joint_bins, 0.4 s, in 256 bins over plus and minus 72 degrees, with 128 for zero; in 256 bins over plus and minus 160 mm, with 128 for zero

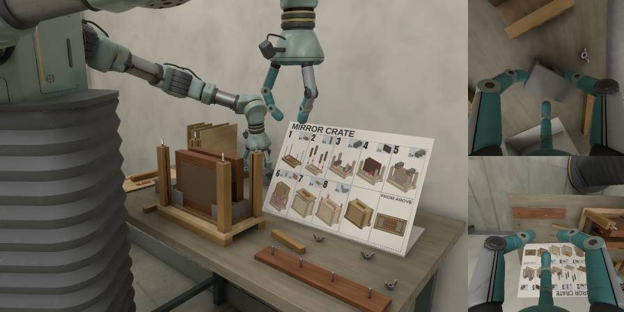R joints 101 17 -93 68 -119 115 84, 596 -92 1160, 0 0 -100, -34 94 0, 41, tips 0 -28 146, 25 14 146, -25 14 147. L joints 58 51 -71 55 -132 78 42, 559 527 859, 12 12 -99, 51 84 16, 68, tips 0 43 147, 36 -21 147, -37 -21 147. Torso joints 485. Base. Camera 508 -770 1261, -4 96 -26, 100 4 -1

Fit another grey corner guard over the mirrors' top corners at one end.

128 128 128 128 128 128 128 73 128 128 128 128 128 128 128 128 128 127 126 128 125 129 126 127 126 128 128 128 128 128 128 128 128 128 128 128 128 128
